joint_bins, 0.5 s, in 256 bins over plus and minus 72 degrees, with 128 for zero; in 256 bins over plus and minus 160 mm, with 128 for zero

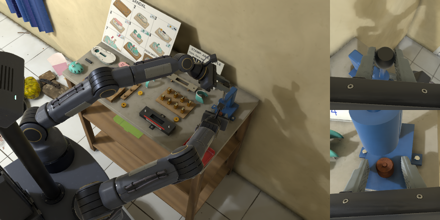R joints 16 59 19 75 135 1 -1, 741 -160 43, 75 33 -57, 41 -91 0, 50. L joints -36 69 -35 38 51 39 133, 744 -158 241, 58 -58 -57, -71 -71 0, 29. Torso joints 489. Base. Camera -33 -665 1354, 38 43 -82, 76 -65 0

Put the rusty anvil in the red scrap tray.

128 128 129 128 128 127 128 0 128 128 128 128 128 128 128 0 128 128 128 128
